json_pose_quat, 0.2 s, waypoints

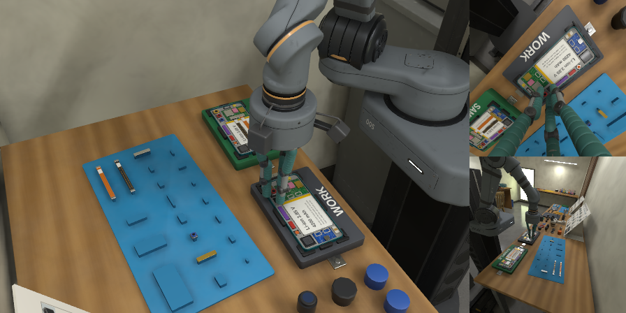R 392 28 42, -1 -1 -100, 1 100 -1, 16. Base. Camera 698 519 648, -31 -67 -67, -91 42 0
{"arm": {"position": [0.392, 0.028, 0.042], "rotation": [0.004, -0.003, -1.000, 0.003], "gripper": 0.016}, "base": [0.000, 0.000, 0.000]}

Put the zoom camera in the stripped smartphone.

{"arm": {"position": [0.392, 0.028, 0.040], "rotation": [0.004, -0.002, -1.000, 0.002], "gripper": 0.014}, "base": [0.000, 0.001, 0.000]}
